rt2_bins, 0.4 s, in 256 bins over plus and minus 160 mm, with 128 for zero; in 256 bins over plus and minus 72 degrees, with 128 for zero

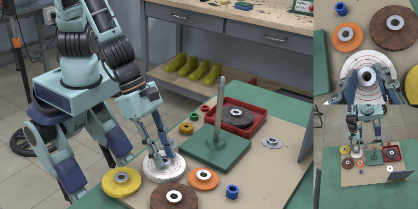R 512 -148 60, 50 0 -87, -1 -100 0, 34. Base. Camera 922 -691 630, -53 67 -53, 78 62 0

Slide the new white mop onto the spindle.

0 128 128 130 128 128 128 255 128 128 128
